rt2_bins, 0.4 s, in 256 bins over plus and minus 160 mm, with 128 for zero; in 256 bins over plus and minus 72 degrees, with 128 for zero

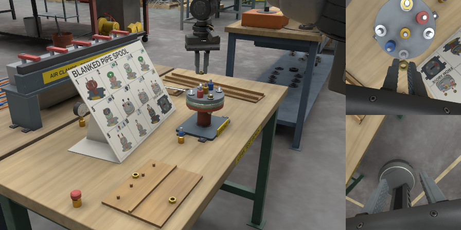R 426 -329 318, 0 0 -100, -27 -96 0, 57. L 634 81 195, 0 0 -100, 51 86 0, 16. Base. Camera -201 807 541, 73 -53 -42, -59 -81 0

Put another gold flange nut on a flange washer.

0 128 128 128 128 128 128 122 129 128 110 128 128 128 226 128 128 128
